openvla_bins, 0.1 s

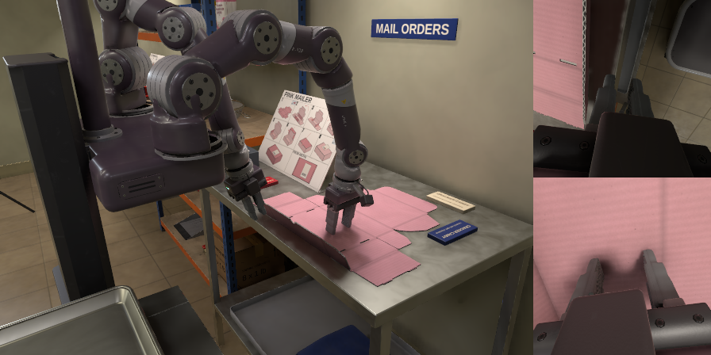R 195 129 1119, -5 87 49, 81 -25 53, 49. L -25 93 1113, 30 83 48, -81 49 -34, 18. Base. Camera 560, -4 -93 -37

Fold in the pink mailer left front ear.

128 128 128 128 128 128 135 118 127 134 122 123 138 115 128 128 128
